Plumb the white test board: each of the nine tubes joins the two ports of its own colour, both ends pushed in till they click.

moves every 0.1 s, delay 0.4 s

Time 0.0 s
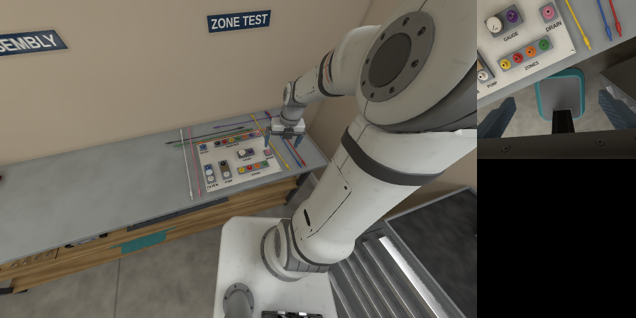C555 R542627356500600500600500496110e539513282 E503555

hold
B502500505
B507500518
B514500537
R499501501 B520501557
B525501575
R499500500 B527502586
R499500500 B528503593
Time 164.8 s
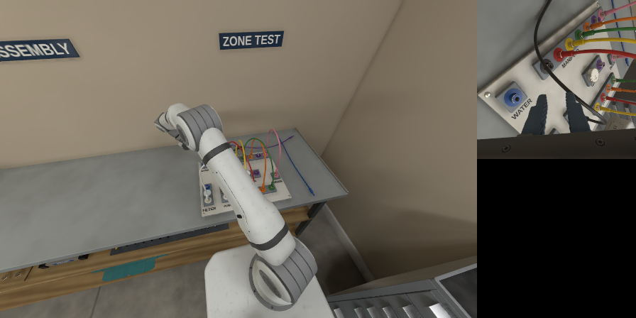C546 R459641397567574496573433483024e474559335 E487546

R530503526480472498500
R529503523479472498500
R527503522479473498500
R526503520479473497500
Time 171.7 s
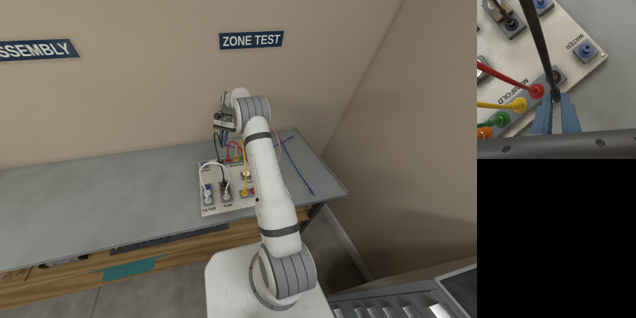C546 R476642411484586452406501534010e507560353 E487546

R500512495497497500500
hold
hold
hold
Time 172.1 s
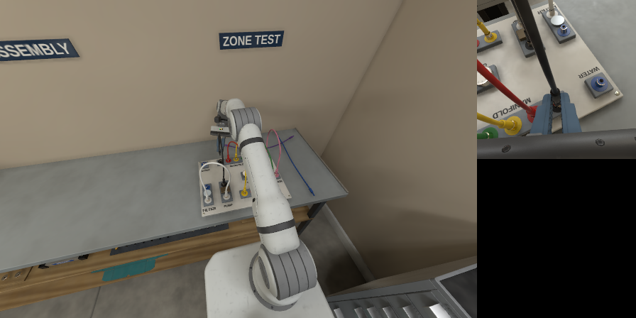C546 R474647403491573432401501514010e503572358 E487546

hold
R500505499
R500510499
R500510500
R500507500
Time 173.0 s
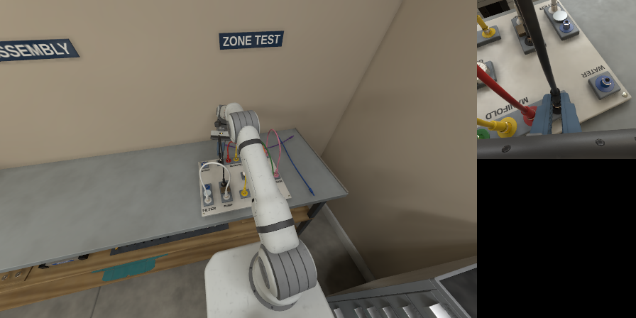C546 R474653402492571430401501512010e502575360 E487546

R500516499501500500500
R500517499
R500517498502500499500
R500518498
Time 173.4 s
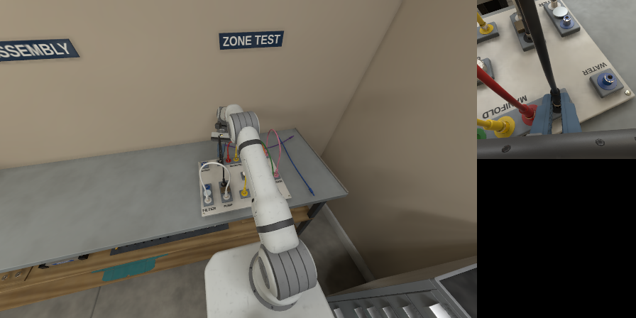C546 R474655402492571430401501512010e502577361 E487546

hold
R500513498
R500506499501500499500
R500500500
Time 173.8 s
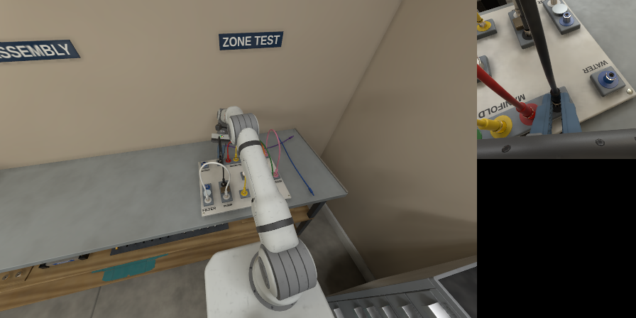C546 R474657403491571430401500512010e502578362 E487546

R500499500
hold
R500499500500500500500
hold
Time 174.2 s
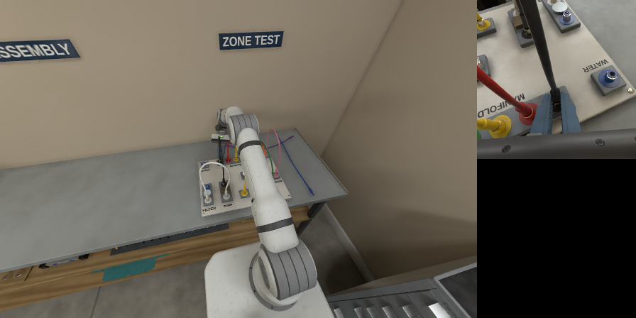C546 R474658403492571430401500512010e502578362 E487546

hold
R500499500500500500514
hold
hold
hold
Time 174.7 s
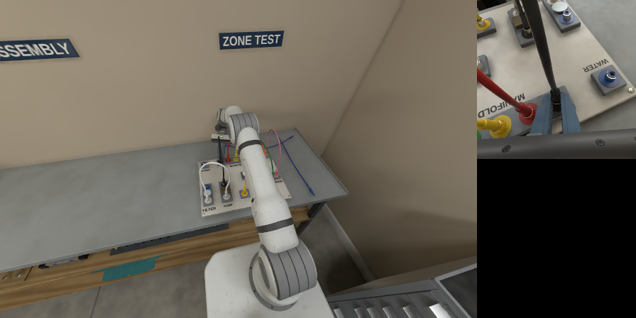C546 R474658402492572431401501512010e502577361 E487546

hold
hold
hold
hold
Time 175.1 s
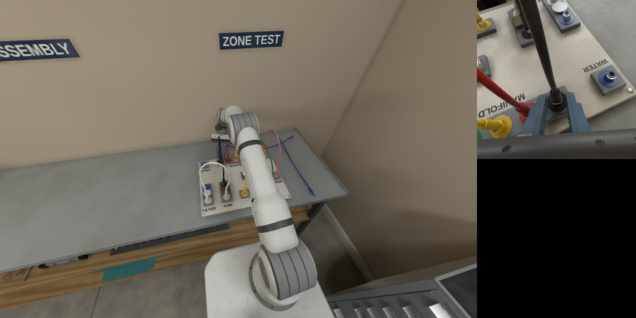C546 R474657402492572431401501512024e502577361 E487546

R501501500
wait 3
R501491510508500499497
R503481521515500498500
R505469524517501496500
R508462522514504495500
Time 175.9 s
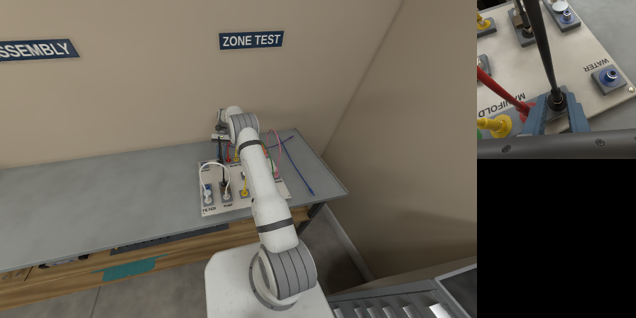C546 R474658402492572431401501512024e502578361 E487546

R513455513509508493500
R519452501504512490500
R523452493501514489500
R525453489500515488500
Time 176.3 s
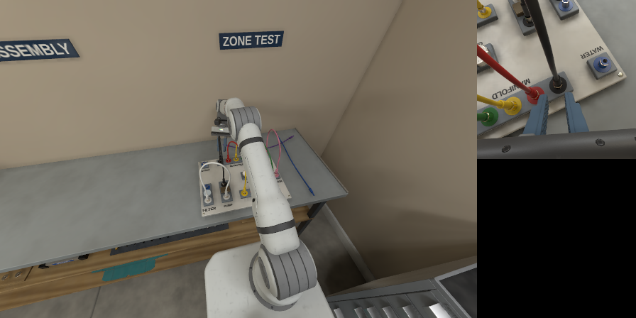C546 R476648410494584446401502514021e503571358 E487546

R528455486500515488500
R531458484500515487500
R534462482500516487500
R536465480500516487500
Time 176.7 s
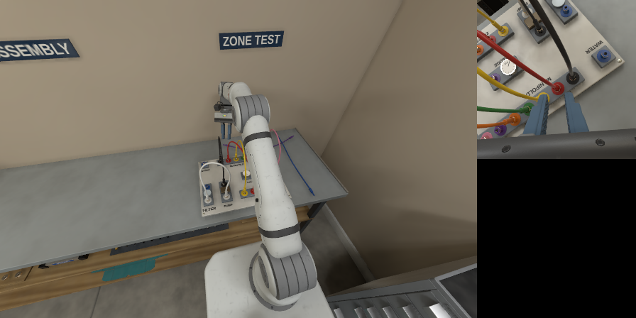C546 R484628411498588452406515532021e507558352 E487546

R539468478501516487500
R541472477501517487500
R544477476500517487500
R545481476500516486500
